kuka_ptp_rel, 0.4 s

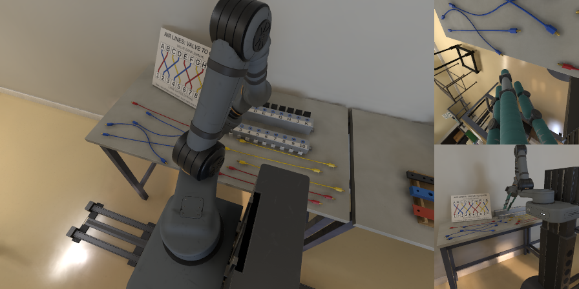R joints 76 34 21 142 20 61 -115, 189 -304 170, 59 24 -77, -50 -64 -58, 29. Torso joints 837. Base. Camera -37 100 800, 19 -54 -82, -95 -32 0

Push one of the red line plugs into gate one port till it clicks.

PTP_REL {A1 14.04, A2 4.15, A3 15.71, A4 -5.74, A5 -4.72, A6 3.35, A7 -4.80}
